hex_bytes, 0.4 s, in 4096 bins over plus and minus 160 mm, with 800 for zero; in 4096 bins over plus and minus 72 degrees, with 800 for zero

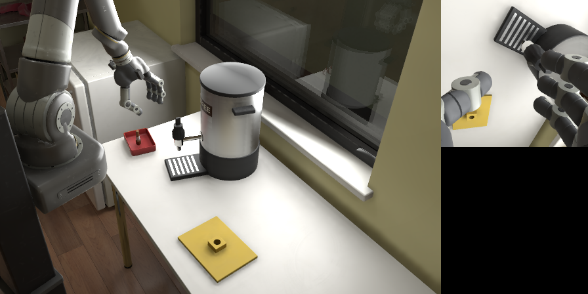R -230 837 1327, 31 94 10, 65 -29 71, 51, tips 0 -38 176, 30 37 178, 0 37 178, -30 36 178. Camera 1163, 2 61 79, 100 -3 0

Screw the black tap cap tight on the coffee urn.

80B7EC7E67F47FD814A8E800800800800800800800800800800800800
